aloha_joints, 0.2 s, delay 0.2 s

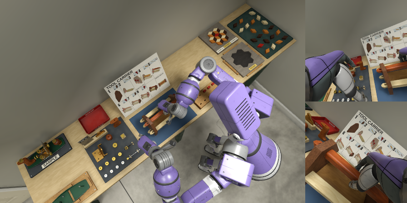R joints 139 20 -102 109 70 -91 109, 512 -13 160, -1 -1 -100, 94 -35 0, 17, tips 19 32 125, 23 66 124, 3 64 122, -10 40 66. L joints 112 61 -41 115 81 -90 41, 501 220 323, 11 -18 -98, -97 18 -14, 60, tips 15 4 124, 15 -98 125, 6 -43 74, -10 -40 66. Torso joints 388. Base. Camera 337 340 1349, 21 -30 -93, -91 -40 -8
[1.948, 1.068, -0.708, 2.008, 1.406, -1.577, 0.708, 0.62, 0.015, 0.004, 0.124, 0.015, -0.098, 0.125, 0.006, -0.043, 0.074, -0.010, -0.040, 0.066, 2.421, 0.346, -1.781, 1.909, 1.230, -1.595, 1.908, 0.18, 0.019, 0.032, 0.125, 0.023, 0.066, 0.124, 0.003, 0.064, 0.122, -0.010, 0.040, 0.066, 0.388, 0.000, 0.000, 0.000]

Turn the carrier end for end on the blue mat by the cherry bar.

[1.950, 1.069, -0.707, 2.010, 1.408, -1.579, 0.710, 0.62, 0.016, 0.004, 0.124, 0.015, -0.098, 0.125, 0.006, -0.043, 0.074, -0.010, -0.040, 0.066, 2.424, 0.478, -1.768, 2.015, 1.174, -1.365, 1.565, 0.02, 0.021, 0.068, 0.109, 0.021, 0.049, 0.119, 0.004, 0.050, 0.116, -0.010, 0.040, 0.066, 0.388, 0.000, 0.000, 0.000]
